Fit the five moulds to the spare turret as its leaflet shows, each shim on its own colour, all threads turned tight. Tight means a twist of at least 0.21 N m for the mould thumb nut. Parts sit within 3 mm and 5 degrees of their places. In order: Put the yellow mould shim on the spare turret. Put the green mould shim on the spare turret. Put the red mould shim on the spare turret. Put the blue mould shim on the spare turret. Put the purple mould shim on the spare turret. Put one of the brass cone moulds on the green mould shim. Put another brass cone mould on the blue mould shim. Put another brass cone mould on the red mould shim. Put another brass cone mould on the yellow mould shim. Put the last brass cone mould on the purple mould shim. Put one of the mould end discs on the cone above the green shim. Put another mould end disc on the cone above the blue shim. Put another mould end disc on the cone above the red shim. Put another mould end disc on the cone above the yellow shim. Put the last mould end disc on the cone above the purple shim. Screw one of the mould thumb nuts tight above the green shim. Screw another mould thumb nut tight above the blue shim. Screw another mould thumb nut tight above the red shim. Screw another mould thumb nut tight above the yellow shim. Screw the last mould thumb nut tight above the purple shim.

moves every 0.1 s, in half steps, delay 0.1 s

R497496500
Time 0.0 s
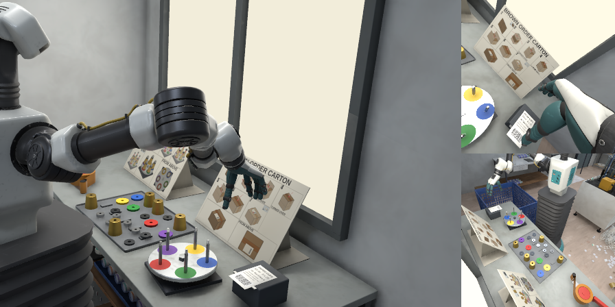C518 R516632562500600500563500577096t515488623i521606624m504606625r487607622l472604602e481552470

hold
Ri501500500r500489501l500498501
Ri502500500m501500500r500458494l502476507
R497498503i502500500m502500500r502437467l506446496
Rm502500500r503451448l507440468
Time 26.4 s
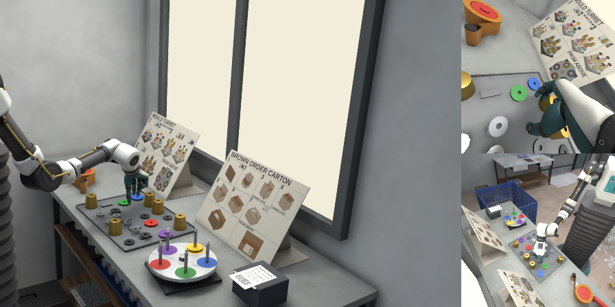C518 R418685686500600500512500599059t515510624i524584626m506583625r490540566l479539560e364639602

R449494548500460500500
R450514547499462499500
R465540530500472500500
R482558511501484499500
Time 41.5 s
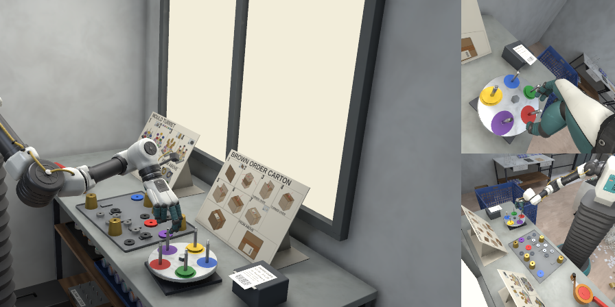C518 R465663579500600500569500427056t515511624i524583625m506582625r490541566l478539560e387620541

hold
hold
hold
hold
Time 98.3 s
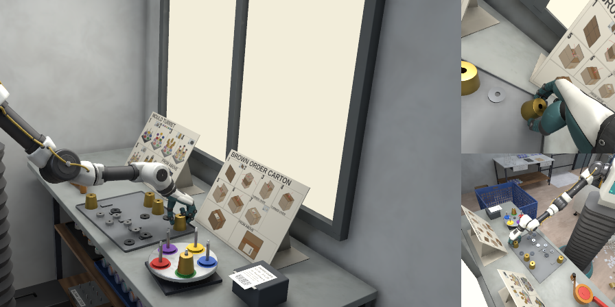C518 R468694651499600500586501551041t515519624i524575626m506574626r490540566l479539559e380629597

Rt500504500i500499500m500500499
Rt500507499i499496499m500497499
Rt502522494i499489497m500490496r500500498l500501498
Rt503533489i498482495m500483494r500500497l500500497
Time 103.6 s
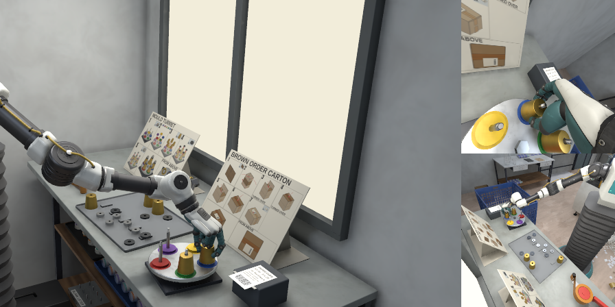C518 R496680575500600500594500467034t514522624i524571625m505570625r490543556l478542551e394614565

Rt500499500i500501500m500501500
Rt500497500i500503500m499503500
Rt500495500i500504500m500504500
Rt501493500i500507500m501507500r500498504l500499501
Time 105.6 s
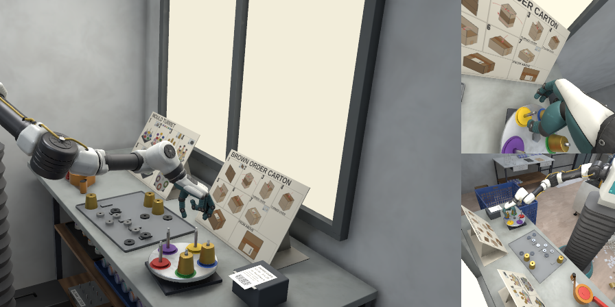C518 R482663601500600500600500510048t515515624i524578625m506578625r490540566l478539559e394603548

R455494583500464500500
R472494552500476500500
hold
hold
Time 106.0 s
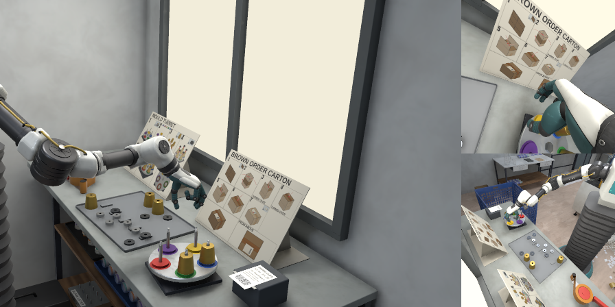C518 R476662615501600499595500531048t515515624i524578625m506578625r490540566l478539559e393609552

R499498499
hold
B500500495
B499501482
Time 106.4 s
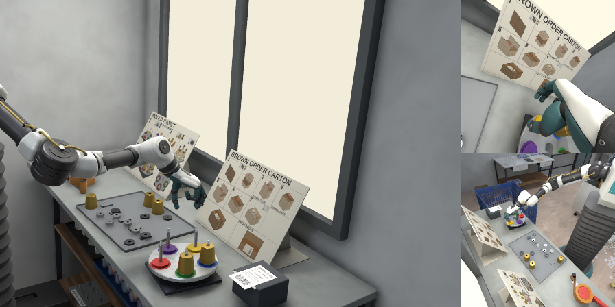C518 R476662615500600500595500531048t515515624i524578625m506578625r490540566l478539559e393609552

B498501468
B498501465
B499501476
hold
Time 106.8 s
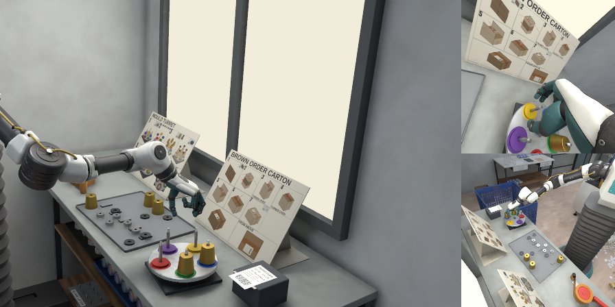C518 R476662599500600500597500523048t515515624i524578625m506578625r490540566l478539559e388609544

R497498503500500500500
R499498504
hold
hold
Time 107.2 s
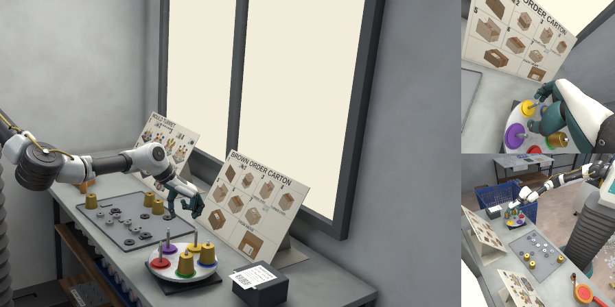C518 R475662597500600500598500522048t515515624i524578625m506578625r490540566l478539559e387609542

hold
R482496535500494500500t500498500i500501500m500501500
R469496574500486500500
R459498603500482500500
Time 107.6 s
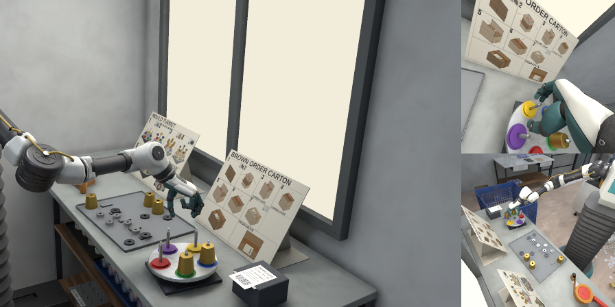C518 R474662601500600500597500524049t515515624i524579625m506579625r490540566l478539559e386610543

R458498607500480500500i500501500
R458500607500480500500
R456502606500480500500
R456504606500482500500
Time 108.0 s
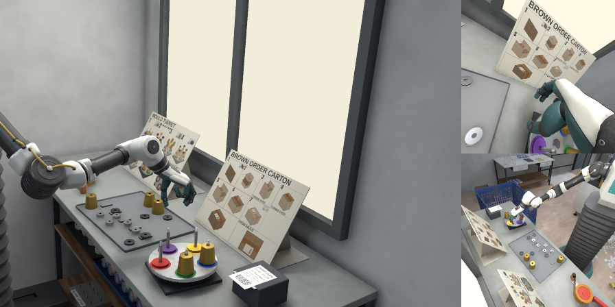C518 R466663622500600500593500537051t515514624i524580625m506579625r490540566l478539559e383623558

R456506606500482500500
R457506604500480500500
R457508604500480500500
R457512604501480499500
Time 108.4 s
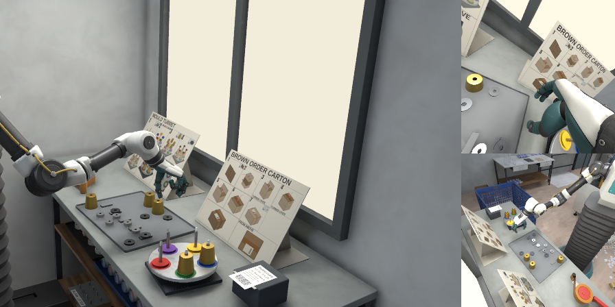C518 R458665643500600500587500549051t515514624i524580625m506579625r490540566l478539559e377631577

R457516604501480499500
R457520601500480500500
R459526600500482500500
R460536596500482500500
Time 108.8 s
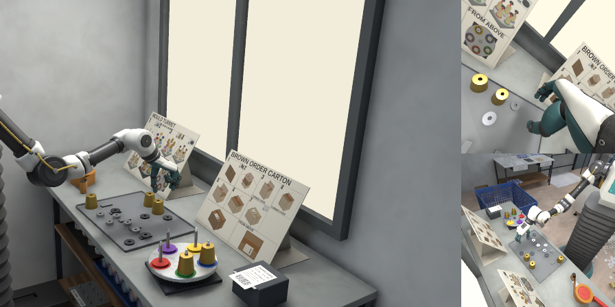C518 R450669663500600500580500560051t515514624i524580625m506579625r490540566l478539559e371633596

R461548588501482499500
R470558567501482499500
R478562542501484499500
R490542518
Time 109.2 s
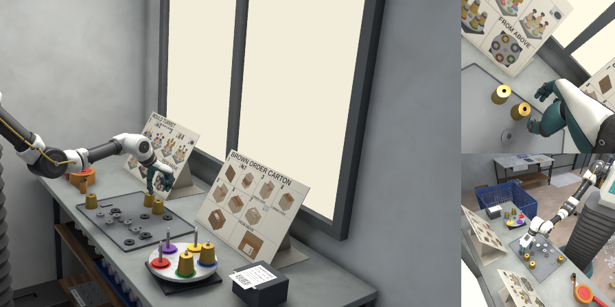C518 R444679679500600500572500570051t515514624i524580625m506579625r490540566l478539559e366631610

R495516506
hold
hold
hold
R497512500
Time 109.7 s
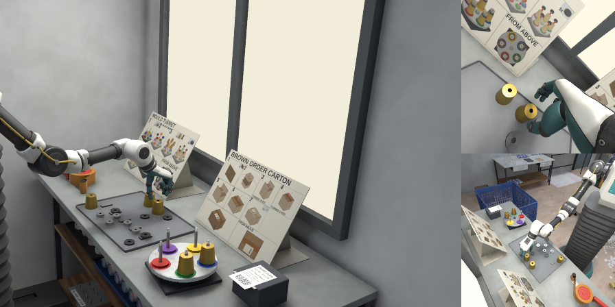C518 R444683681500600500570500571051t515514624i524580625m506579625r490540566l478539559e366631612

R499528499
R499536499
R499532499
R497524500
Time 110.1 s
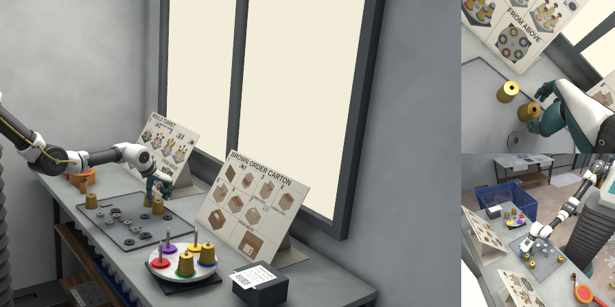C518 R444688681500600500570500571051t515514624i524580625m506579625r490540566l478539559e366630613

R496516499
R497506500
R496500499497500500500
R497496500
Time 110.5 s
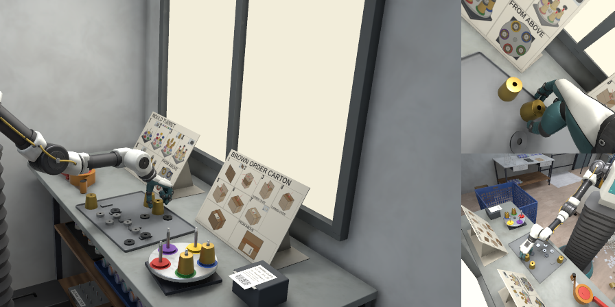C518 R444693681500600500570500571051t515514624i524580625m506579625r490540566l478539559e366630614

R497496500500500500500
hold
hold
R499502499t500505500i500495500m500495500
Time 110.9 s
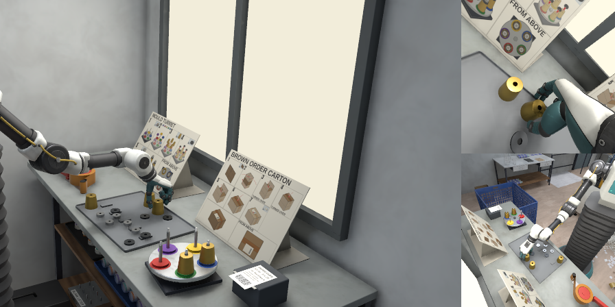C518 R444693681500600500570500571051t515514624i524580625m506579625r490540566l478539559e366629614

R499506499
R497504500t500505500i500495500m500495500
Rt500504500i500495500m500496500
R496496499t500504500i500495500m500496500
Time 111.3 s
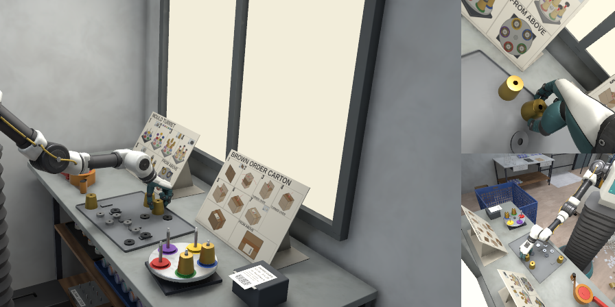C518 R444694681500600500570500571042t515518624i524575625m506574625r490540566l478539559e366629614

Rt500504500i500495500m500496500
Rt501505499i500497499m500498499
Rt502519495i499490497m500492497r500500498l501501498
Rt503532490i498484496m500486495r500500497
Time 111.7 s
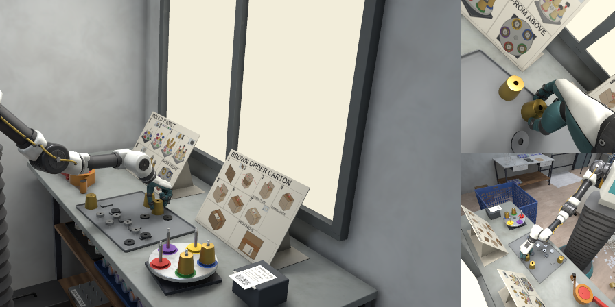C518 R444694681500600500570500571037t515520624i524572625m506572625r490540566l478539559e366629614

Rt504535487i498482495m499484494r500500497l501500497
R497486500t504535488i498480495m499483494r500500497l500500498
R497476500t504535487r500500497l500500498
R499464501r500500497l500500498
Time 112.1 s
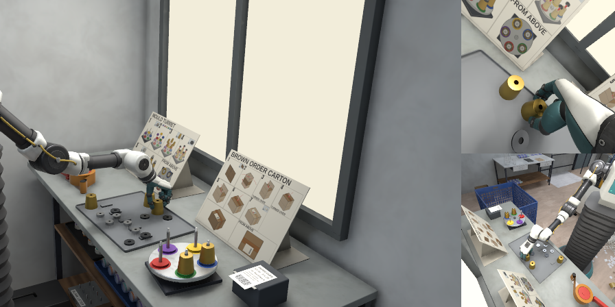C518 R443693681500600499570501571033t515522624i525571626m506570625r490540562l479540556e366630614

R500450500r500500497l500501498
R499430499500502500500
R498414496500508500500r500501497l500501498
R502410483500520500500
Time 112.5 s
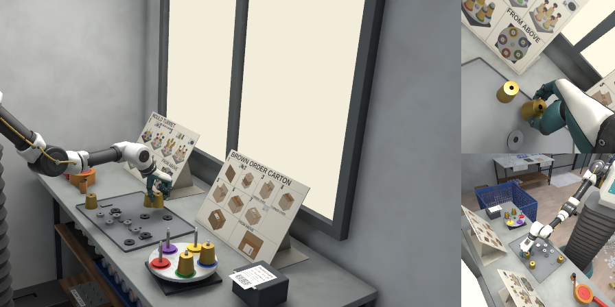C518 R444682681500600500571500570033t515523624i525571626m506570625r490540559l479541553e366631612

R504420463500532500500
R508432443500540500500i496480494r499501499l500501499
R511444431500542500500
R512456424499542499500
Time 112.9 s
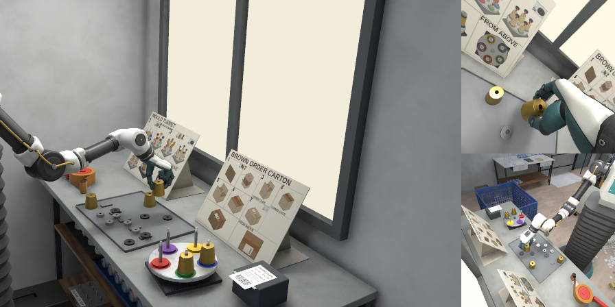C518 R445670671500600500586500550033t515523624i524571626m505570625r490541557l478542552e365634606

R513462420499542499500r500502499l500500499
R511468419500542500500
R513472417500540500500
R511476416500540500500
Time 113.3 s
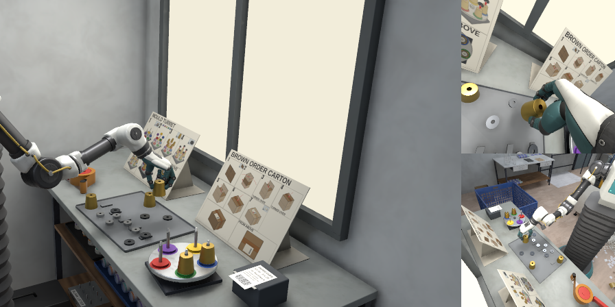C518 R448665657500600500596500528033t515523624i523571626m505570625r490543556l478542551e366636599

R511476416499542499500
R511478416499542499500
R512480414499542501500
R512484414499540501500
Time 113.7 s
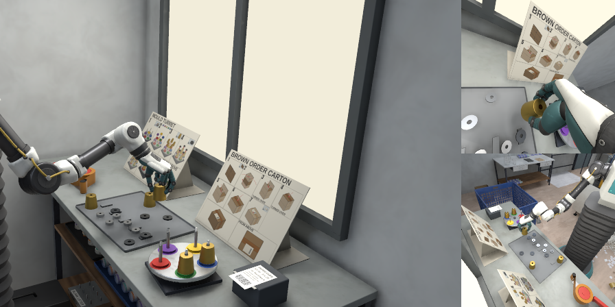C518 R451662638500600500600500496033t515523624i523571626m505570625r490543556l478542551e369636586

R512484414500540500500
R511486416499540499500
R511484416500542500500
R511486416500542500500t503535488
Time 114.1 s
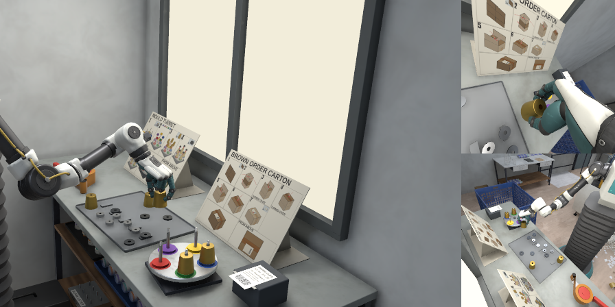C518 R453660622500600500595500469033t515523624i523571626m505570625r490543556l478542551e373634575

R512486414500542500500
R512488414497542500500
R514488413497542500500
R512490414500542500500
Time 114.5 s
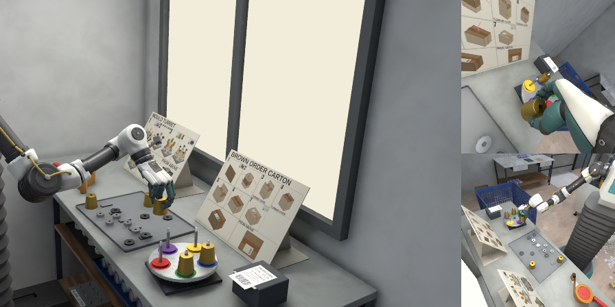C518 R456659607500600500584500446033t515522624i523571626m505570625r490543556l478542551e377631567

R512490414500540500500
R511490416500540500500
R512490414497540500500
R512490414499542499500
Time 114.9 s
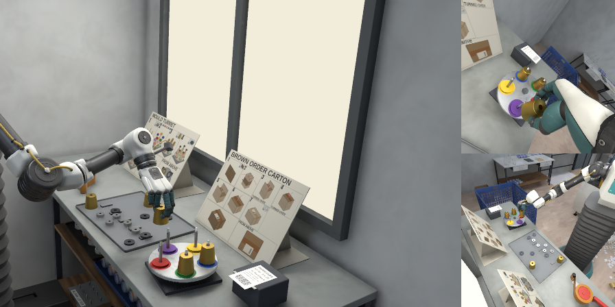C518 R459659590500600500566500425033t515522624i523571626m505570625r490543556l478542551e381623556

R512490414500542500500t502535487
R511490416500542500500
R511490422500538500500
R506492449500526500500
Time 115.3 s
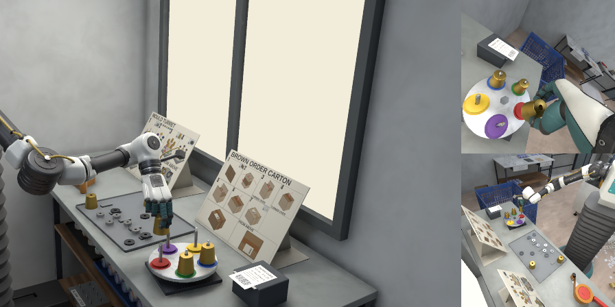C518 R461658573500600500542500409033t514523624i523571626m505571625r490543556l478542551e386614546

hold
hold
hold
hold
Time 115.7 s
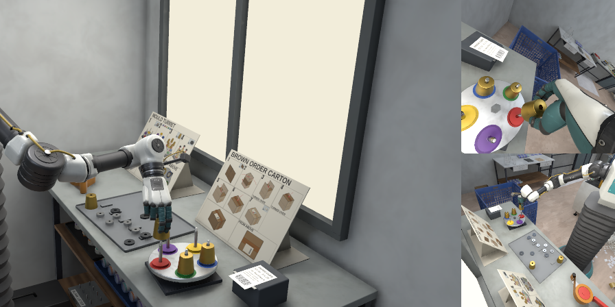C518 R462658569500600500535500406033t514523624i523571626m505571625r490543556l478542551e387609543

R497492500
R497494500
R497504500
R499514501
R499514501
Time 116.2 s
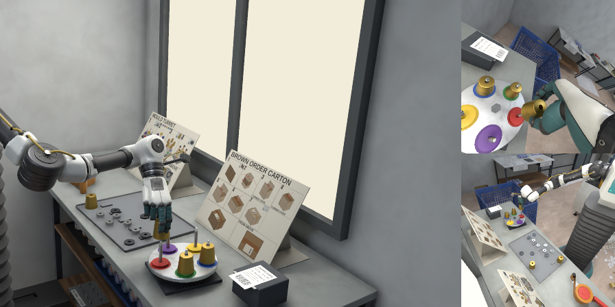C518 R462660569500600500535500406033t514523624i523571626m505571625r490543556l478542551e387611544

R497510503
R497506500
R496510502
R497516500
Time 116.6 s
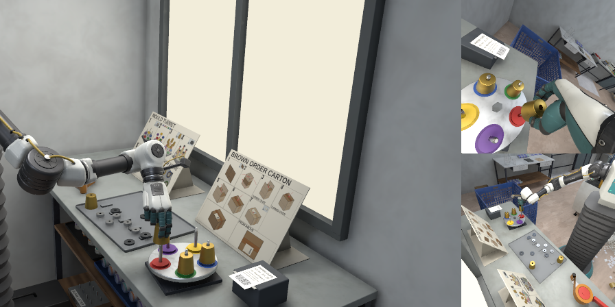C518 R462663569500600500535500406033t514523624i523571626m505571625r490543556l478542551e386613546

R497524500
R497538500
R496548502
R497550500
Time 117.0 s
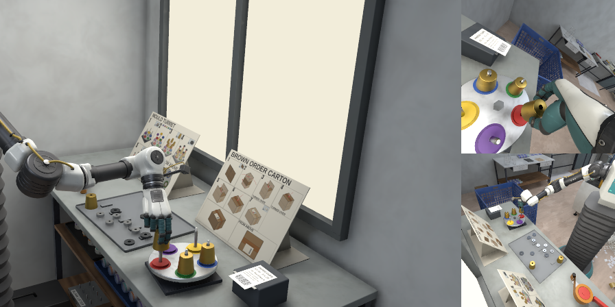C518 R462669569500600500535500406033t513523624i523571626m505571625r490543556l478542551e384617549

R497540500
R499526501
R497516500
R497506500t505535487
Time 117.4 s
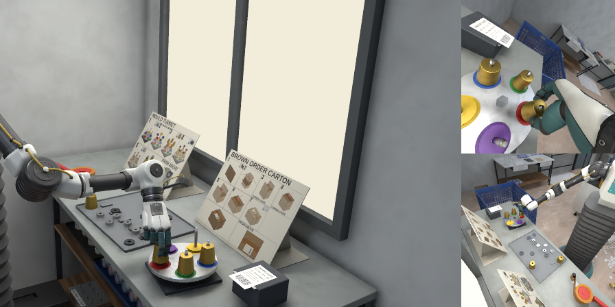C518 R462678569500600500535500406033t513523624i523571626m505571625r490543556l478542551e381623554

hold
hold
R497496500t503527492i498484496m500487496
Rt501509498i499495499m500496499
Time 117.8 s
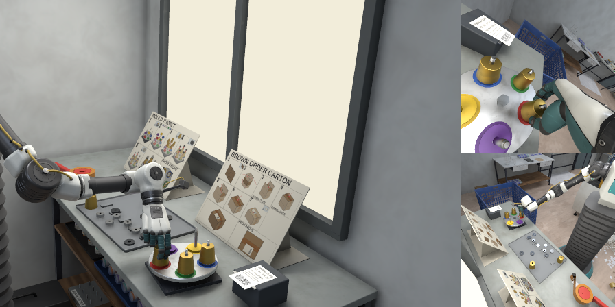C518 R462680569500600500535500406034t514522624i523571626m505570625r490543556l478542551e381623554

Rt500499500i500501500m500501500
Rt500497500i500503500m500503500
Rt500496500i500505500m500505500
Rt500493500i500507500m500509500r500498503l501499504
Rt501495500i500504500m501504500r500498506l500499503
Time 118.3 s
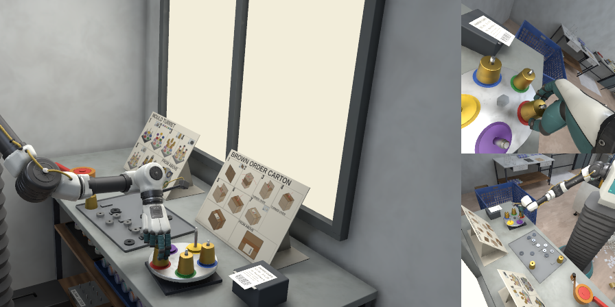C518 R462680569500600500535500406041t514519624i523575626m505574625r490543556l478542551e381623554

Rt501498500i500501500r500499504l501498506
Rt501501500r500500502l500500503
Rr500500502l500500503
R499492501l500500502
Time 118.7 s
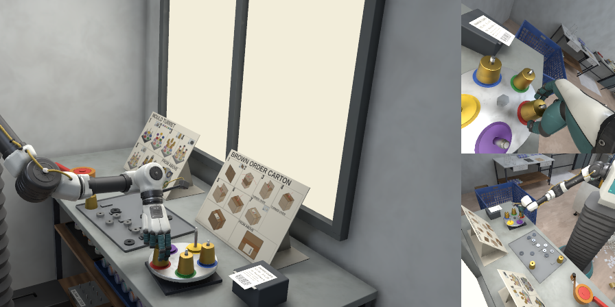C518 R462680569500600500535500406049t515515624i523578626m506578625r490541561l478540556e381623554

R499470501r500500502
R497446506500496500500r500500502
R490428523500480500500r500500502l501500501
R481426548500460500500r500500502
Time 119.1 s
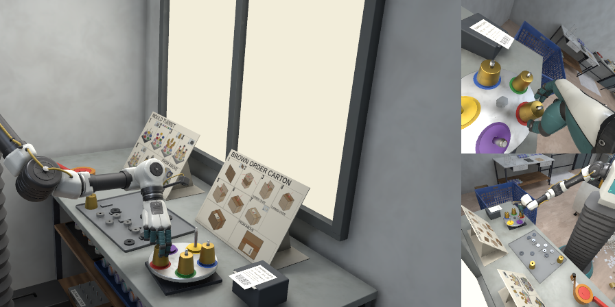C518 R462675569500600500536500407048t515515624i523578626m506578625r490541564l478540558e382621552

R470442578500440500500
R463462601500428500500r500499501l500499501
R458480616500422500500
R459486617500422500500
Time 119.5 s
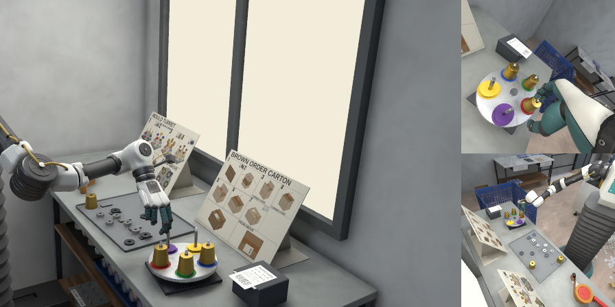C518 R456664585500600500571500430048t515515624i523578626m506578625r490540566l479539560e380620546

R461492615500422500500
R461494615500422500500
R462496611500424500500
R466496598501432499500
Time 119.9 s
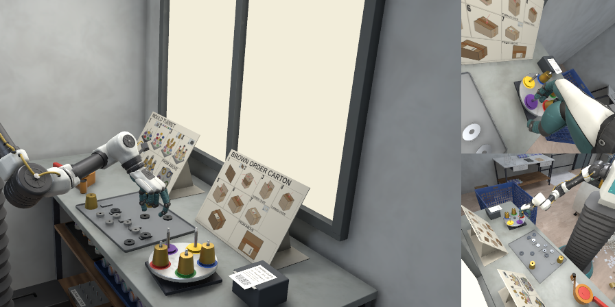C518 R449663608500600500597500475048t515515624i523578626m506578625r490540566l479539560e373629553

R478496563501458499500
R490496526500482500500
hold
R499498499
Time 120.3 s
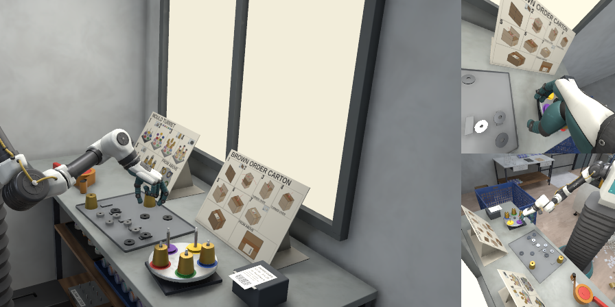C518 R446662619500600500600500500048t515515624i523578626m506578625r490540566l479539560e371632557

hold
B500500505
B501500518
B501499532
